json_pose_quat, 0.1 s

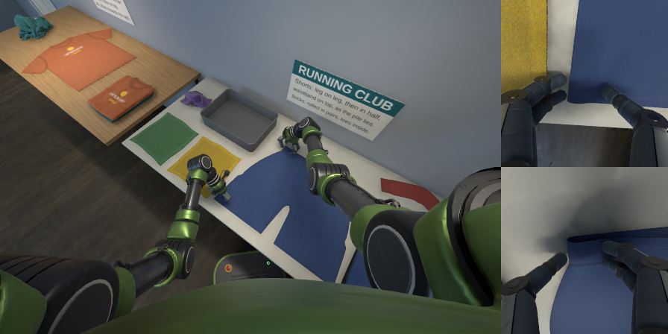R 682 -278 828, 0 0 -100, -68 -73 0, 45, tips 0 -31 145, 12 31 147, -12 31 147. L 451 98 828, 0 0 -100, -68 -73 0, 46, tips 0 32 146, 12 -31 147, -12 -31 147. Base. Camera 100 -8 1720, 48 -5 -88, -11 -99 0
{"right": {"position": [0.682, -0.278, 0.828], "rotation": [0.000, 0.930, -0.367, 0.001], "gripper": 0.045, "thumb": [0.000, -0.031, 0.145], "index": [0.012, 0.031, 0.147], "middle": [-0.012, 0.031, 0.147]}, "left": {"position": [0.451, 0.098, 0.828], "rotation": [0.001, -0.931, 0.365, 0.001], "gripper": 0.046, "thumb": [0.000, 0.032, 0.146], "index": [0.012, -0.031, 0.147], "middle": [-0.012, -0.031, 0.147]}, "base": [0.000, 0.000, 0.000]}

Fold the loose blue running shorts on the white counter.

{"right": {"position": [0.679, -0.278, 0.822], "rotation": [0.001, 0.930, -0.368, 0.001], "thumb": [0.000, -0.032, 0.146]}, "left": {"position": [0.449, 0.096, 0.822]}}
